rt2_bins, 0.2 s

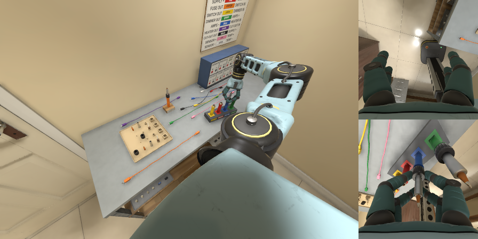R 212 -693 137, -7 23 -97, -95 -31 0, 17, tips 18 -16 131, 19 17 130, -19 6 127, -19 -5 127. L 391 269 327, 0 0 -100, 0 -100 0, 112, tips 19 66 131, 19 -66 131, -19 -66 131, -19 66 131. Base. Head -52 50. Camera 100 -61 616, 40 -51 -76, -78 -62 0

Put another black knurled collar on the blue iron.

0 132 128 128 128 128 69 251 129 127 129 128 129 129 128 129 128 128 127 128 128 128 128 128 128 128 0 128 128 128 128 128 128 128 128 128 128 128 128 128 128 128 128 128
